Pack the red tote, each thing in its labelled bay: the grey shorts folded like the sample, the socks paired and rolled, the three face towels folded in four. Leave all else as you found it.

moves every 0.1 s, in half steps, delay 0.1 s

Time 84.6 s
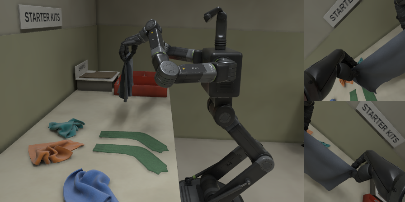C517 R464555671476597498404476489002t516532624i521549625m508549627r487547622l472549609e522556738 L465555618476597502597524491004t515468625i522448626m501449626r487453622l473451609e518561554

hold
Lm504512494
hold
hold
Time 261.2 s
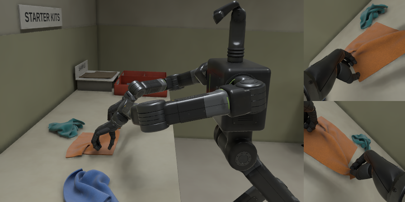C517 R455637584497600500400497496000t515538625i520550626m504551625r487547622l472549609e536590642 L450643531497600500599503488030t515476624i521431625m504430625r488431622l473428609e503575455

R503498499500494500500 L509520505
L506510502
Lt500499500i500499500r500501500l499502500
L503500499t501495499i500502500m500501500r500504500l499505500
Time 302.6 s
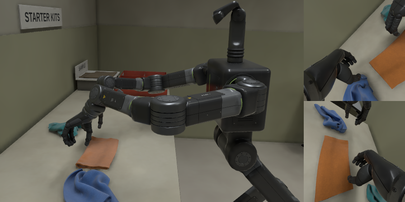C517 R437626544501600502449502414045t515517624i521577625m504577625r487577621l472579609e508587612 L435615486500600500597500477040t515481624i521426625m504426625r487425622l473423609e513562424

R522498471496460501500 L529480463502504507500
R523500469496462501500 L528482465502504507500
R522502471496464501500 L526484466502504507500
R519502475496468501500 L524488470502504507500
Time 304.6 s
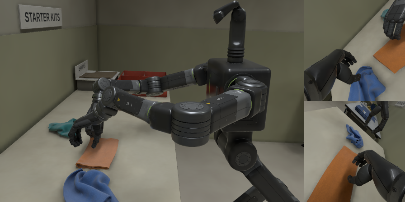C517 R444627533500600497494497400045t515517624i521577625m504577625r487577621l472579609e505588604 L444610473492600503596509472040t515481624i521426625m504426625r487425622l473423609e526562407

R504512495500498500500t500504500m500499500
R506524489t501515498i500493499m500497499
R507530485500496500500t500503500i500499500m500499500
R509536486t500511498i500494499m500495499
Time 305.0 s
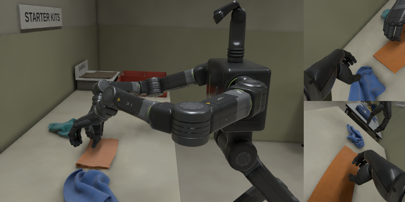C517 R444630532500600497495497400033t516525623i521572625m504574625r487575621l472577609e505589603 L444610473492600503596509472040t515481624i521426625m504426625r487425622l473423609e526562407

R508538488498496499500t499493501i500502501m500500501
R505540491
R505542491 L503498503
R504542495t500497500
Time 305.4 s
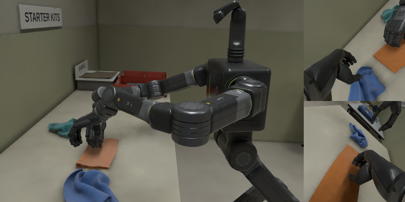C517 R445638529501600496497496400037t515521624i521573626m504574625r487575621l472576609e505592600 L444610473492600503596509472040t515481624i521426625m504426625r487425622l473423609e526562407

R503540497
R503532499
R503522499499498502500
hold
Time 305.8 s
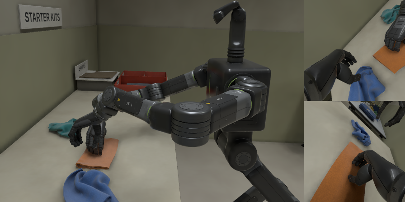C517 R446645528501600496497496400039t515519624i521574626m504574626r487575621l472576609e506596598 L444610473492600503596509472040t515481624i521426625m504426625r487425622l473423609e526562407

hold
hold
R502504501502500501500t500503501i500497500m500497500r500497500l500497500
R502504501503500499500t500505501i500494500m500495500r500495500l500495500
Rt500505500m500495500r500495500l500495500
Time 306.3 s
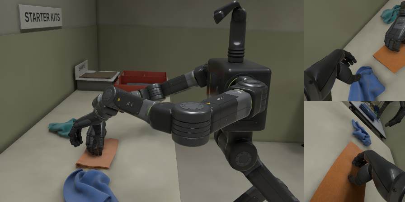C517 R446645528500600496498496400039t515519624i521573626m504573625r487574621l472576609e506596598 L444610473492600503596509472040t515481624i521426625m504426625r487425622l473423609e525562408

Rt500507500i500494500m500495500r500495500l500495500
Ri500494500m500495500r500495500l500495500
Rt500506500i500494500m500495500r500495500l500495500
Rt500507500i500493500m500495500r500495500l500495500
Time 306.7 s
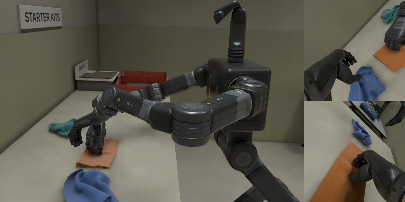C517 R446645528500600497498497400027t515524625i521566626m504567625r487567621l472569609e506596597 L444610473492600503596509472040t515481624i521426625m504426625r487425622l473423609e525562408

Rt500507499i500493499m500495500r500495500l501495500
Rt500507499i500493499m500495500r500495500l501495500
Rt500507499i500493499m500495500r500495500l500495500
Ri500495500m500495500r500495500l500495500
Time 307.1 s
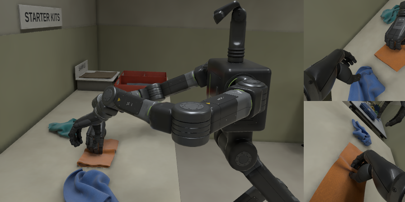C517 R446645528500600497498497400015t515530625i521559625m504560625r487561622l473562609e506596597 L444610473492600503596509472040t515481624i521426625m504426625r487425622l473423609e525562407

Rt500501500i500495500m500495500r500495500l500495500
Ri500494500m500494500r500495500l500495500
Ri500493499m500494499r500495500l500495500
Ri500491498m500493499r500494500l500495500
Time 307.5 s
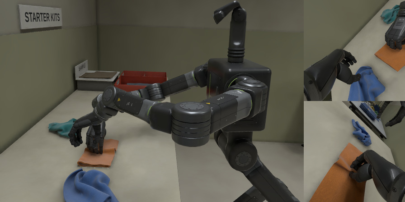C517 R446645528500600497498497400011t514530625i521555627m504556626r487555622l472556609e506596597 L444610473492600503596509472040t515481624i521426625m504426625r487425622l473423609e525562407

R503506505502500501500m500493499r500494500l500495500
Ri499496499m500493499l500496500
Rt502513497i499493498m501497498
Rt503527492i498487495m501494496
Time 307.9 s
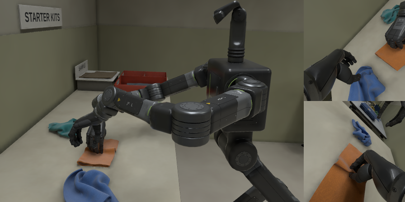C517 R446645528500600497498497400009t514527625i522551626m503551626r487549622l472550609e506596597 L444610473492600503596509472040t515481624i521426625m504426625r487425622l473423609e525562407

R503506505t505537485i497480491m501491494
Rt506537484i497479490m501490494
Rm501489494
Rt506535484
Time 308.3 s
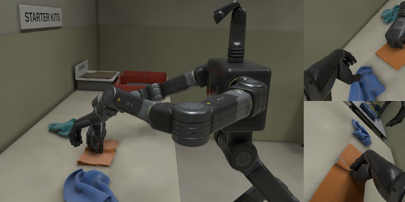C517 R446645528500600497498497400003t513533624i522551626m504551626r487548622l472549609e506596597 L444610473492600503596509472040t515481624i521426625m504426625r487425622l473423609e525562407

Ri497478489
Rt506535484
R501502504
R503494505
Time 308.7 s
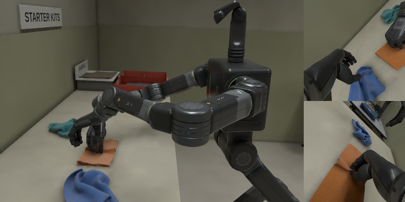C517 R446645528500600497498497400002t513534624i522551626m502550625r487548622l472549609e506596597 L444610473492600503596509472040t515481624i521426625m504426625r487425622l473423609e525562408

R503484505
R503474505
R501464503
R502456501
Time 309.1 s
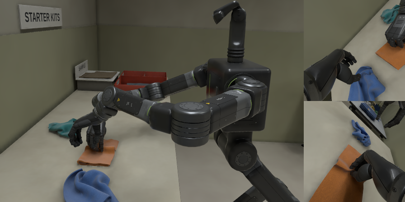C517 R446642528500600498498498400001t513535624i523551626m501551626r487548622l472549609e506595598 L444610473492600503596508472040t515481624i521426625m504426625r487425622l473423609e525562407

R502448501
R501440503
R503434503e490468511
R503432503
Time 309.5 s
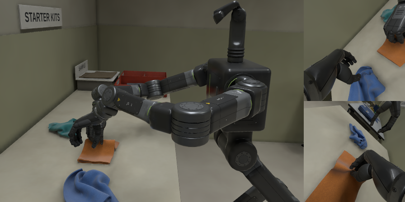C517 R446633528500600498498498400001t513535624i523551626m501551626r487548622l472549609e505592599 L444610473492600503596509472040t515481624i521426625m504426625r487425622l473423609e526562407

R505430504
R505428504
R506428506
R508428509
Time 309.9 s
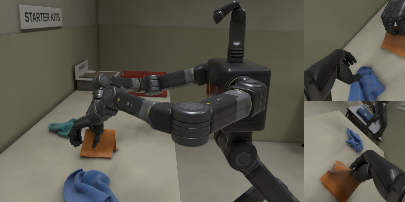C517 R446622529500600498498498400001t513535624i523551626m501551626r487548622l472549609e503586601 L444610473492600503596509472040t515481624i521426625m504426625r487425622l473423609e526562407

R511430512503500499500
R514430515
R518434521503498499500
R525440527
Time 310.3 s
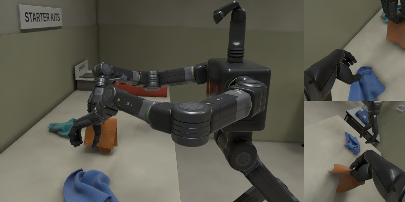C517 R448607531500600499498499400001t513535624i523551626m501551626r487548622l472549609e502580603 L444610473492600503596509472040t515481624i521426625m504426625r487425622l473423609e526562407

R529444533500496500500e506474533
R532448538
R535452541502498501500
R539458542503498499500
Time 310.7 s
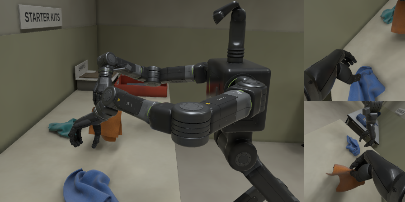C517 R453597537500600499500499400000t513535624i523551626m501551626r487548622l472549609e503575609 L444610473492600503596508472040t515481624i521426625m504426625r487425622l473423609e526562407

R543462543503496499500
R546470546
R548474545500496500500
R547478543500496500500
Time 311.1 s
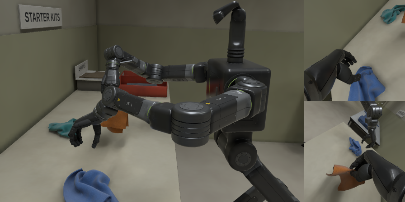C517 R461590546500600500501500400000t513535624i523551626m501551626r487548622l472549609e507573617 L444610473492600503596509472040t515481624i521426625m504426625r487425622l473423609e526562407

R544482540
R541486536501498498500
R536490531501498498500
R532494525
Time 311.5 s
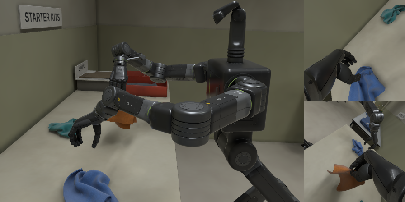C517 R469587553500600500503500400000t513535624i523551626m501551626r487548622l472549609e512574625 L444610473492600503596509472040t515481624i521426625m504426625r487425622l473423609e526562407

R525496519500498500500
R520496515500498500500
R512496508
hold
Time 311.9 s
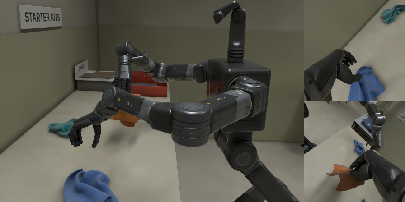C517 R473587557500600500504500400000t513535624i523551626m501551626r487548622l472549609e515574630 L444610473492600503596508472040t515481624i521426625m504426625r487425622l473423609e525562407

hold
hold
hold
hold
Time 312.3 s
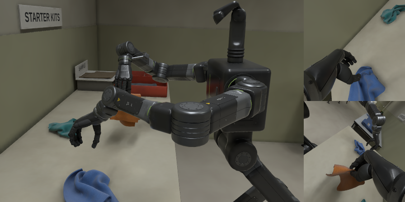C517 R473587557500600500505500400000t513535624i523551626m501551626r487548622l472549609e515574630 L444610473492600503596508472040t515481624i521426625m504426625r487425622l473423609e525562407

hold
hold
hold
hold
